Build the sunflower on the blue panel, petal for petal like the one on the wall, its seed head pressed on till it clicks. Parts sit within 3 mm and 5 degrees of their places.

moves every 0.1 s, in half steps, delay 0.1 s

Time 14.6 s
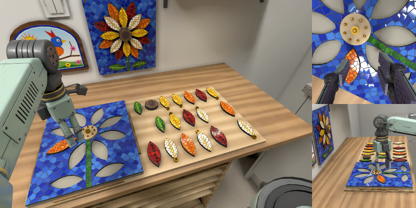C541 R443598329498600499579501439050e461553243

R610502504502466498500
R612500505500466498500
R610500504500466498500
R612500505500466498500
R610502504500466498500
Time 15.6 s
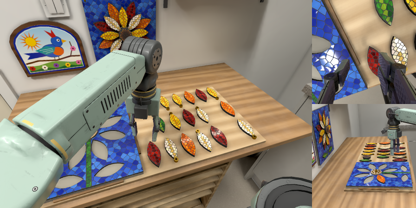C541 R500598332499600500600501495050e463544252

R606504506500466498500e498502570
R608508504500466498500e503500579
R592520504500470498500e500512574
R570532504500476498500e501510559
R542536503500484498500e500508534
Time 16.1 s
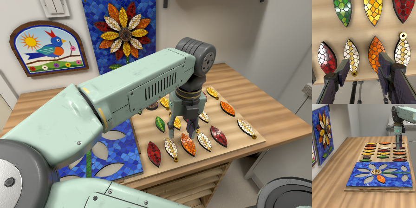C541 R526600333499600500597501523050e464545270

R520530500500492498500
R504516500
R500508500
hold
hold
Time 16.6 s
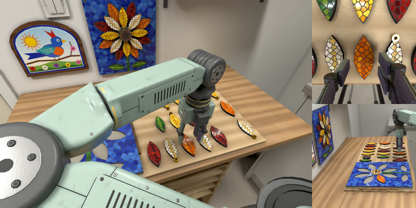C541 R530606333500600500596500528050e464546272

R500506500502498500500
R500512500502496500500
R500518500
R498520500
R500518500
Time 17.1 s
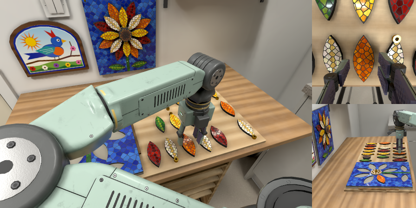C541 R530609333500600500596500530050e463547272

R500514500
R500510500
hold
R500502500
R500500500500500500484
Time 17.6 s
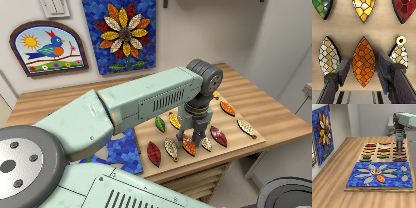C541 R530611333500600500596500530050e463548272

hold
hold
hold
hold
hold
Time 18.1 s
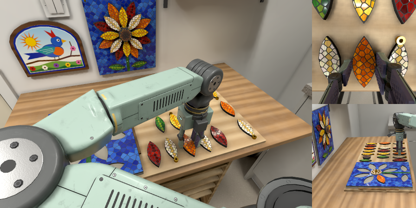C541 R530611333500600500596500530041e463548272

R500498500
R500486500500500500504
R498468500500498500500
R482442498500494500500
R462428496500490500500
R430442492498486500500
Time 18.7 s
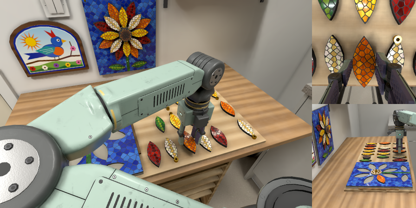C541 R528603333500600501595500532041e463544268

R400464491498484500500
R387486489500484500500
R383496489500484502500
R383500489500482502500
R380500490500482502500e496528445
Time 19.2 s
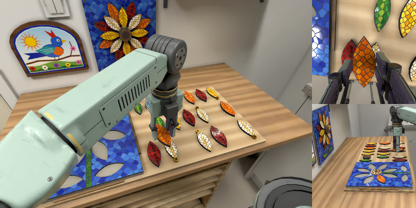C541 R502596330501600500589499545041e461549249

R378500490500484502500
R383502489500484502500
R383504489500484502500
R387506489500484502500
R402520491500486502500
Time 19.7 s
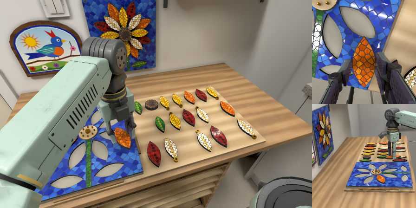C541 R472597327501600500582499558041e461555239

R424532493500488502500
R456534497500492502500
R480528500
R494518501
hold
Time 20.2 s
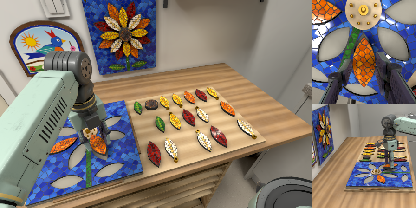C541 R458603326500600500577500564041e461559237

hold
R502500500
hold
R502504500
R500508500500500502500
R500512500
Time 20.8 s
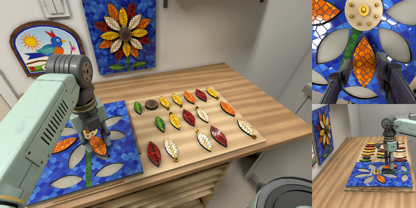C541 R458605326500600500577500564041e461559237

R500512498
R500510500
R500510500502500500500
R500510500
R500508500
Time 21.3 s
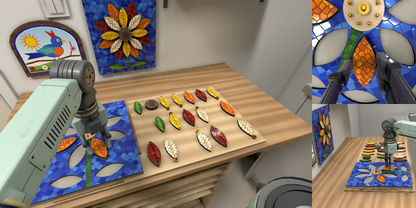C541 R458608326499600501577500564041e461560236

R500504500
R500504500
R500502500
hold
hold
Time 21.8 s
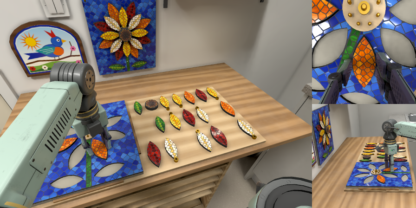C541 R458608326499600501577500564041e460561236

R500500500500500500510
R500500500500500500504
R500494500
R502482500
R512464499500504500500
R532450500500512500500
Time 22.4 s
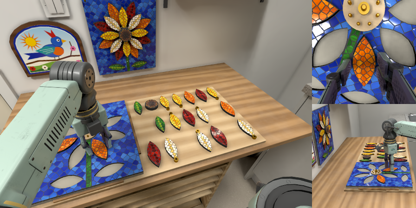C541 R458606326499600501577500564045e461559236

R559454497498520500507
R585468496498522500500
R603486496500524500500
R607496496500524498500
R607502496498524498495
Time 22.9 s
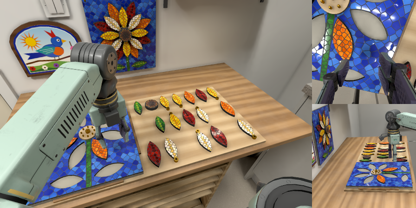C541 R474598325499600501586501551052e462555237

R605508496498524498500e495498530
R593518496500522498500e494504532
R575530498500518498500e491514527
R546536499500512498500e492516517
R524534499498508498500
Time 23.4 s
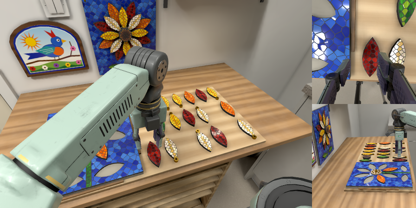C541 R500602324499600500595501532047e460555245

R508520499
R502508500500500498500
R500502500
hold
hold
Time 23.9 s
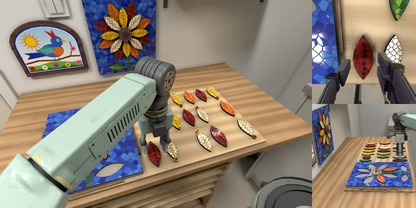C541 R502606324500600500595500530047e460557245

R498506500
R498514502
R500520502
R500520500
R500518500
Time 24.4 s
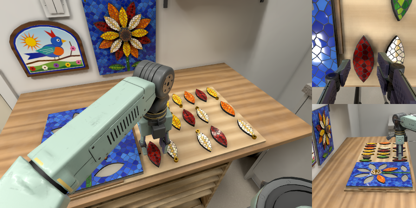C541 R502609324500600500595500530047e459558245

R500516500
R500510500
hold
R500502500
R500502500500500500487
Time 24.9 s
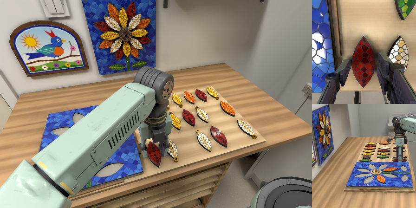C541 R501611324500600500595500530047e459559245

hold
hold
hold
hold
hold
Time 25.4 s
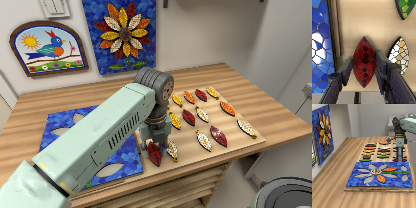C541 R502612324500600500595500530041e459559245

R500496500
R500484500500500500504
R496468500500502500500
R482444498500506500500
R462428498500512500500
R432438496500518500500e512478469
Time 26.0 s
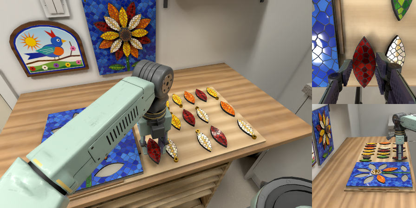C541 R499603324500600500596500527041e460556243

R404464495500520500500e513484459
R386486495500520500500e510494461
R380496494500520502500e512488465
R380500494500520502500e509492475
R380500494500520502500e504502486
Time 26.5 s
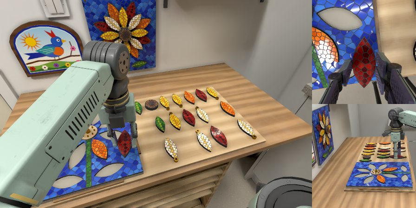C541 R473597323501600500599499510041e463553234

R384504495500520502500e499510494
R386508495500518502500e502494498
R402520495500516502500e502492500
R424530495502514502500
R456534499502510502500
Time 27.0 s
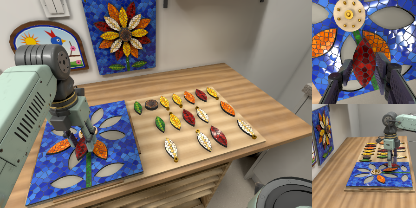C541 R446599321501600500600499494041e463554234

R480530500
R496518502500502502500
hold
hold
hold
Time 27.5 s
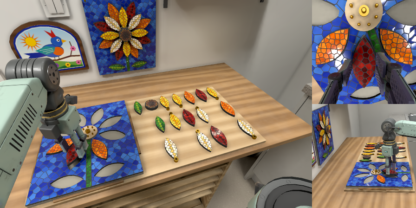C541 R442604321500600500600500490041e462556234

R500502500
R500508500498500500500
R500512500
R500512500
R500512500
R500510500
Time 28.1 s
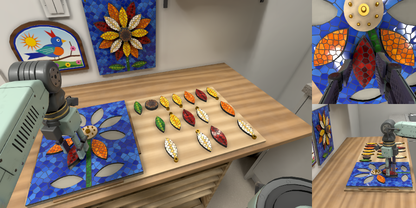C541 R442606321500600499600500490041e462557234

R500510500
R500508500
R500508500
hold
R500504500
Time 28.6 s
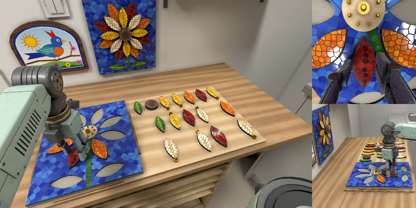C541 R442609321500600499600500491041e462558234

hold
hold
R500502500500500500510
R500502500498500500504
R500498500
R500490500
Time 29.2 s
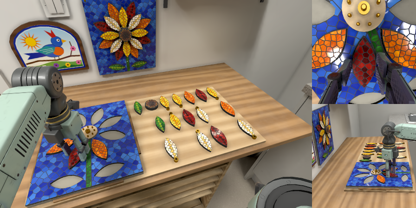C541 R442609321500600499600500490045e462558234

R500480500
R500472500
R511466505500498502500
R534458516500494500500
R563460529500492500505
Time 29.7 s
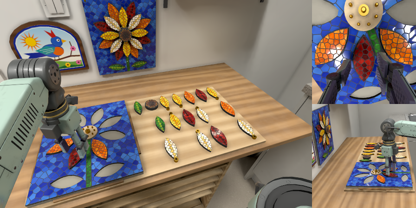C541 R443602322500600499600500492045e462554235

R584474540502490500500
R596490545500490500500
R598498545500488500500
R601500548500488500500
R601500548500488498500
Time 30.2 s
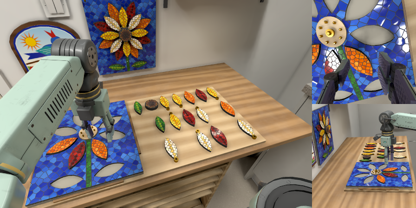C541 R466598332499600499600501501050e463548245

R599500548502488498500
R599500546502490498500
R598500545500490498500e494510572
R601500548500488498500e495514582
R597502547500488500500e505498579
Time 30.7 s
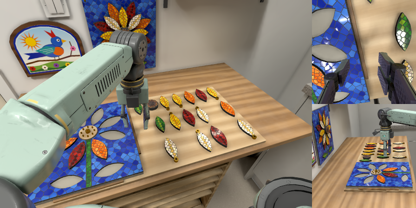C541 R491598344500600499599500511050e462546262

R601500546502488500500e513496584
R599500546502490498500e512512590
R598500545500490498500e518506591
R599502548500488498500
R599506546502488500500e534498590
